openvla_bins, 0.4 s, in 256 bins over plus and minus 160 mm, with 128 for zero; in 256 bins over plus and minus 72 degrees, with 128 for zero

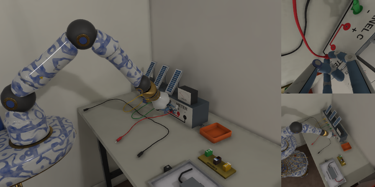R 158 89 1029, 61 53 60, 61 -79 7, 18, tips 0 27 99, 11 3 142, -11 2 143. Base. Camera 579, -7 -92 -40

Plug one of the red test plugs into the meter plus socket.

128 130 130 128 127 128 4 128 129 129 128 128 128 128 128 128 128 128 128
